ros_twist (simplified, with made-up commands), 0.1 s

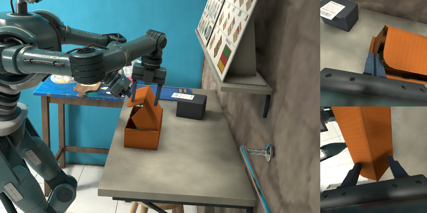R 470 -169 159, -11 1 -99, 99 -10 -11, 69. L 461 -19 98, 79 -10 -60, -13 -99 -1, 3. Base. Camera 413 -1416 603, 8 93 -35, 100 -6 7

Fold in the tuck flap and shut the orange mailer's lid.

right_twist: {linear: {x: 0.000, y: 0.000, z: 0.000}, angular: {x: 0.00, y: 0.00, z: 0.00}}
right_gripper: {position: 0.069}
left_twist: {linear: {x: 0.000, y: 0.000, z: 0.000}, angular: {x: 0.00, y: 0.00, z: 0.00}}
left_gripper: {position: 0.020}
cmd_vel: {linear: {x: 0.000, y: 0.000}, angular: {z: 0.00}}
